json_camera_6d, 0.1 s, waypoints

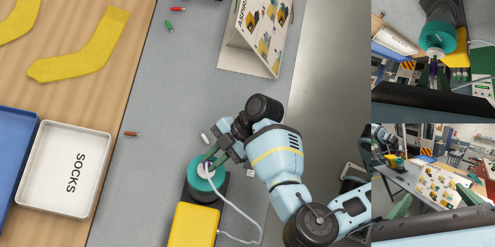R 582 -493 1547, -92 35 18, -36 -93 -5, 110. L 59 101 1473, -61 63 48, 55 77 -31, 18. Base. Camera 1638, -1 -37 -93
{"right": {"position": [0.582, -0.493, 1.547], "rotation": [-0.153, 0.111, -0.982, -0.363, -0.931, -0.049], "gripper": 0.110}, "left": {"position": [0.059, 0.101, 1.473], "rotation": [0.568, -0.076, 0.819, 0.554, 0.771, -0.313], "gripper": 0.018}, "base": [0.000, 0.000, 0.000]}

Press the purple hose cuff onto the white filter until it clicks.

{"right": {"position": [0.581, -0.493, 1.547], "rotation": [-0.153, 0.112, -0.982, -0.363, -0.931, -0.049], "gripper": 0.110}, "left": {"position": [0.059, 0.101, 1.474], "rotation": [0.571, -0.089, 0.816, 0.559, 0.771, -0.307], "gripper": 0.008}, "base": [0.000, 0.000, 0.000]}
